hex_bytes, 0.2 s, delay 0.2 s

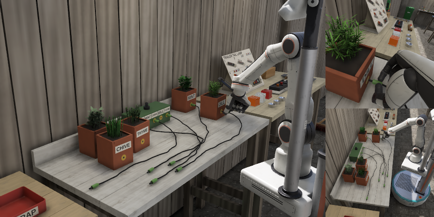R 369 688 1910, -34 91 25, 61 1 80, 0, tips 26 51 154, 26 79 157, 9 64 90, -14 61 80, -31 59 73. Base. Camera 1573, 0 33 95, 100 0 0

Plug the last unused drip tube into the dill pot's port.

8127FA804800800800FFA800800800800800800800800800800800800800800800800800800
